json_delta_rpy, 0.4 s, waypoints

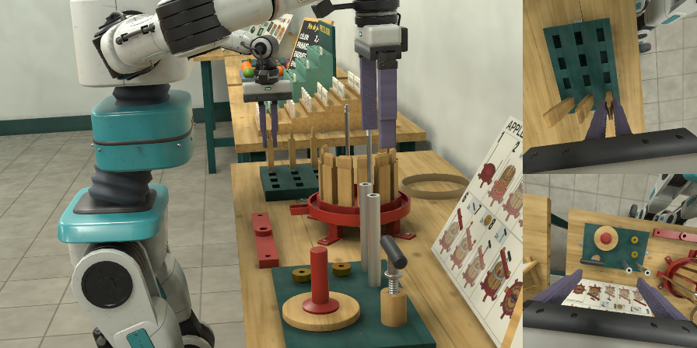R 450 -400 303, 0 0 -100, -1 100 0, 128. L 317 453 102, 0 0 -100, -100 -2 0, 15. Base. Camera 229 -1552 554, 3 97 -26, 100 -4 -5

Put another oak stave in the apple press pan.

{"right": {"position": {"x": -0.1, "y": 0.2, "z": 0.0}}, "left": {"position": {"x": 4.9, "y": -5.0, "z": 40.2}, "rotation": {"roll": 0.0, "pitch": 0.0, "yaw": 0.5}, "grip": 0.00}, "base": {"forward": -0.2, "left": 0.0, "turn_left": 0.0}}
